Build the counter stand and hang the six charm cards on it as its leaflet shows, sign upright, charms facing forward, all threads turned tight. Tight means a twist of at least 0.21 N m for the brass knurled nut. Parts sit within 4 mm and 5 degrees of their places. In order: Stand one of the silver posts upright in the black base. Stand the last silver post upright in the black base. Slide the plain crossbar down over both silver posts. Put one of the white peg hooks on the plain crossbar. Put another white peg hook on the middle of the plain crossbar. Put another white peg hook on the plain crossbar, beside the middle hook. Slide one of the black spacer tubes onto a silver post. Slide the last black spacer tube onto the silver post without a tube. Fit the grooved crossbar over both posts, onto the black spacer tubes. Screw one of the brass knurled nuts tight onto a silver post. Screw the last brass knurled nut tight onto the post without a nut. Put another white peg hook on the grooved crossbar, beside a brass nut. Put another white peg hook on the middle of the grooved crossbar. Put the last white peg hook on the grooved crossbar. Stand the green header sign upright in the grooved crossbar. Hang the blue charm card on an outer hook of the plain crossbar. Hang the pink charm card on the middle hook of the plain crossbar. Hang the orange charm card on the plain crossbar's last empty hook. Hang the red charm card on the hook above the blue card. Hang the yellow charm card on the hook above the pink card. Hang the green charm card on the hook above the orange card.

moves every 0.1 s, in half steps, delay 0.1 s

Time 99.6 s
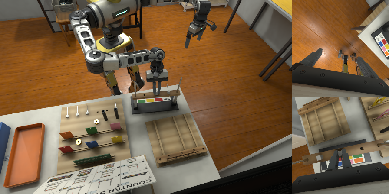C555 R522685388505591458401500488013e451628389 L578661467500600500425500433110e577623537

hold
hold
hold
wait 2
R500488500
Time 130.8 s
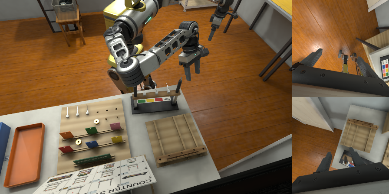C555 R565644384528591470428500431055e491607355 L616661491500600500455500411110e587623554

B518501525
R496498499 L497498497 B507500510
R494498497
hold
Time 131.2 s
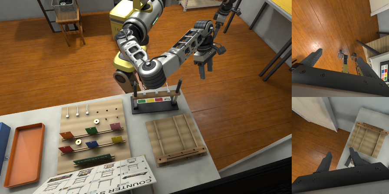C555 R577643386530591472432500426055e510607353 L621661496500600500461500408110e589623559

hold
hold
hold
hold
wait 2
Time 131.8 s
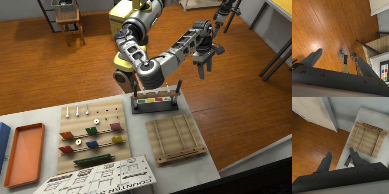C555 R577643386531591472432500427055e509607352 L621661496500600500461500408110e589623559

hold
R498510487500498500500
R496524472500494503500
R489542450502488507500
R487556434503482508500
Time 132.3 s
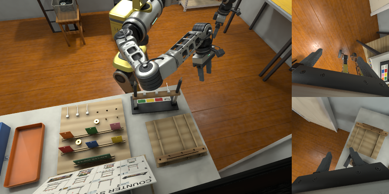C555 R576646383530591472434499425055e507609351 L621661496500600500461500408110e589623559

R483564424503476511500
R480566422503470514500
R477564422503464514500
R474564425504460517500
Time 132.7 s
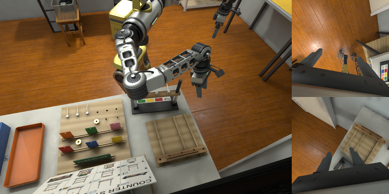C555 R573659368527594480448497415055e494617346 L621661496500600500461500408110e589623559

R471564425505458518500
R471564422505460518500
R472564421504462517500e479512500
R472564421502464515500e487510499
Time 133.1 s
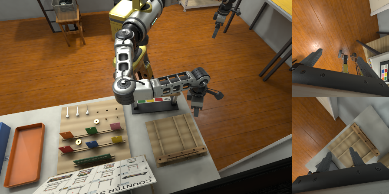C555 R567673351519598491476495403055e485622345 L621661496500600500461500408110e589623559

R474562422502468513500e497512500
R474564422502472513500e506514500
R477564419502474513500
R478564420503474511500
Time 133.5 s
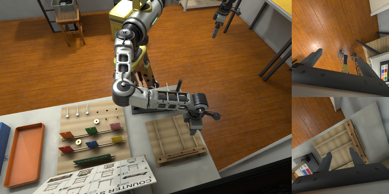C555 R561687334510599496500496400055e484625345 L621661496500600500461500408110e589623559

R480564424502476510500
R483560430500478508500
R486546447499482507500
R493530466500488506500
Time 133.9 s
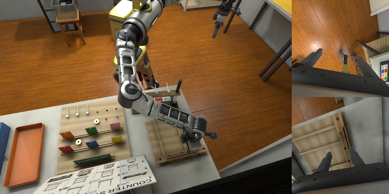C555 R556700318502600500517499402055e491629346 L621661496500600500461500408110e589623559

R498514485500494503500
hold
R500500500
hold
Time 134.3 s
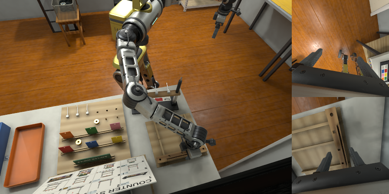C555 R556705313500600500523500403055e494632346 L621661496500600500461500408110e589623559

hold
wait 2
R500512500
R500528500
R499540501
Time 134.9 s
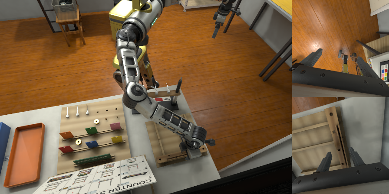C555 R555706313500600500523500403055e494632346 L621661496500600500461500408110e589623559

R499544501
R501540501
R500532500
R500518500
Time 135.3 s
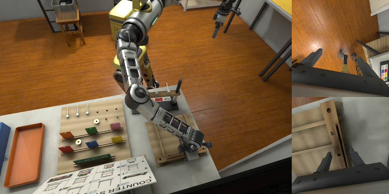C555 R555715314500600500523500403055e496636347 L621661496500600500461500408110e589623559

R500506500
hold
R500500500500500500460
R500500500500500500460
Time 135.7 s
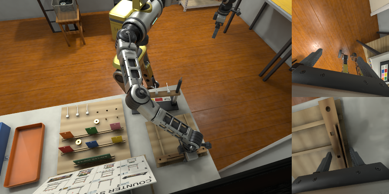C555 R555717314500600500523500403055e497637348 L621661496500600500461500408110e589623559

R500500500500500500460
R500500500500500500490
R500500500500500500490
R500500500500500500490
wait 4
R500488500
R500474500e496480496
R497456500
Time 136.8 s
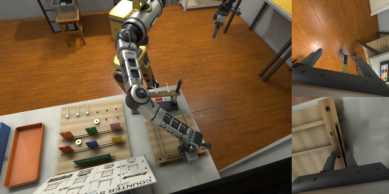C555 R555716314500600500523500403032e497636348 L621661496500600500461500408110e589623559

R493444505
R482428511
R472416518
R463412523
